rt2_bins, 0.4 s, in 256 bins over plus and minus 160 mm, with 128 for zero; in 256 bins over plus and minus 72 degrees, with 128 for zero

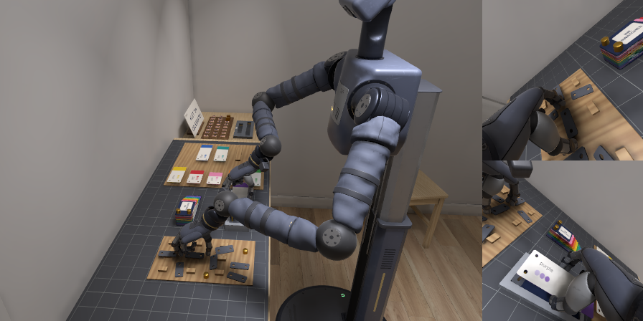R 430 3 94, 0 0 -100, 100 -5 0, 55, tips 15 12 124, 24 82 126, 6 82 125, -10 41 60, -22 41 54. L 559 237 40, 0 0 -100, -100 4 0, 67, tips 15 -6 124, 24 -88 126, 6 -88 125, -10 -40 66, -21 -39 59. Base. Camera 390 1066 802, 3 -88 -47, -100 -3 0

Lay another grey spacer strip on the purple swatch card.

0 128 128 125 128 128 128 149 128 128 128 128 128 128 128 128 128 128 128 128 128 128 128 128 128 121 128 128 128 77 128 128 128 128 128 128 128 128 128 128 128 128 128 128 128 128 128 128
